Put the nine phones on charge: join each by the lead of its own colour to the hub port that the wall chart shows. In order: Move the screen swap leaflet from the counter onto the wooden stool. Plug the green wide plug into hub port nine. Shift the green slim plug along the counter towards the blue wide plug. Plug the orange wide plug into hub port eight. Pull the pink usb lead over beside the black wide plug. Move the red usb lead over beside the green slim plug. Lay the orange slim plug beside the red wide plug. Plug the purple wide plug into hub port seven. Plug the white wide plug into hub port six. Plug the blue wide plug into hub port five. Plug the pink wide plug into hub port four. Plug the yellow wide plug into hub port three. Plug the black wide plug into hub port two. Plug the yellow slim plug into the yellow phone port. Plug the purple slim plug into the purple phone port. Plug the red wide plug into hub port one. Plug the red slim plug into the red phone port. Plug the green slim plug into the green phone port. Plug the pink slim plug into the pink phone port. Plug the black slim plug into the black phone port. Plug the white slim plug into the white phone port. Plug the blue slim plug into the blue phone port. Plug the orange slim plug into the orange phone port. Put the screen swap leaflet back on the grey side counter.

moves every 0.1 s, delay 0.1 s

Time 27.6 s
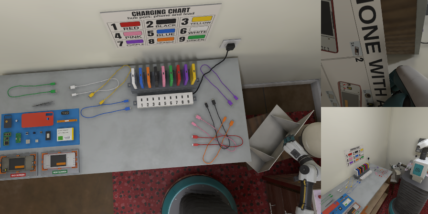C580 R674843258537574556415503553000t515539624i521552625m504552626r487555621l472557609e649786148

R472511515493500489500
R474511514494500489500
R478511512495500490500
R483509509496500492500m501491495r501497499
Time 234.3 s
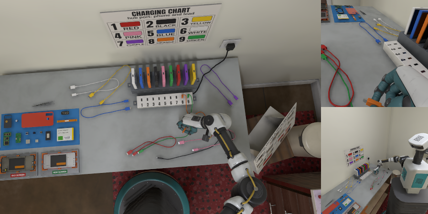C580 R525805271469587462419497559000t518536606i519553608m507545563r490542556l478542551e574726209

R461487501500504500500
R453485501500505501500
R448490498500506501500
R446497494500506500500
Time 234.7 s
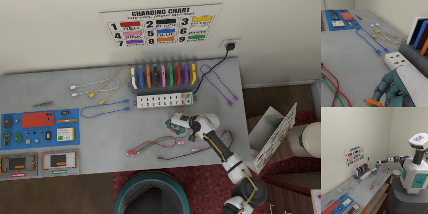C580 R509799272467587463423497564000t518536606i519553608m507545563r490542556l478542551e574726209

R443504490501505500500
R442508488501505500500
R446512487500505500500
R451513488500504500500
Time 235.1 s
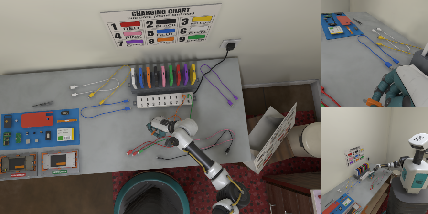C580 R485801268464587466428497569000t518536606i519553608m507545563r490542556l478542551e565744203

R456515488501503500500
R461517488501503500500
R463518488500503500500
R466517489500503499500
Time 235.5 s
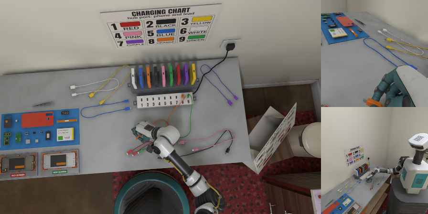C580 R465808263462587468432497573000t518536606i519553608m507545563r490542556l478542551e542764192

R472515491
R479516493500502500500
R483515495
R486514496500501500500
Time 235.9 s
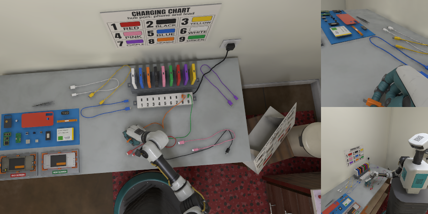C580 R456813260461587469434497575000t518536606i519553608m507545563r490542556l478542551e532769188

R489513497
R493512498
R496508498
R499503499
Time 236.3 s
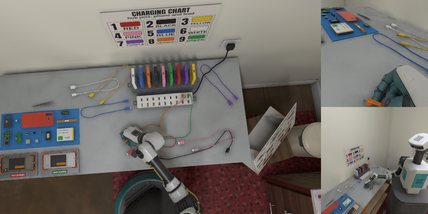C580 R452818259461587469434497575000t518536606i519553608m507545563r490542556l478542551e526771187

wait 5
R500501500
hold
hold
R499501500
hold
hold
hold
R499501499501501499500t501508496i501493496r500501500
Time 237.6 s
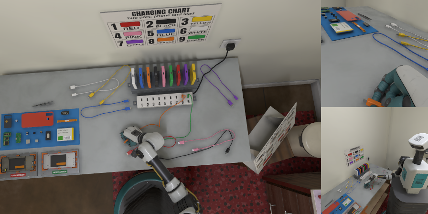C580 R452819259461587469434497575000t518536606i519553608m507545563r490542556l478542551e525771187

R500500500t500501500i500499500r500501500
R502495501t500498500i500502500r500499500
R504490504t500496500i500504500r500499500
R506485505t500492499i499511499m500499502r500499502l500499501
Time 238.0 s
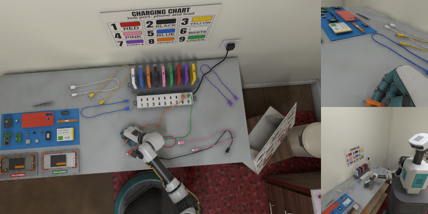C580 R453817260461587470435497576001t518534607i519554608m507545563r490542556l478542551e526771186

R507482506t500498500i499505500m500499504r500500503l501498502
R508475506t500495500i499508500m500499507r500499503l500499502
R508470506t500499500i499504500m500499507r500499506l501498505
R504471504i499504500m500500506
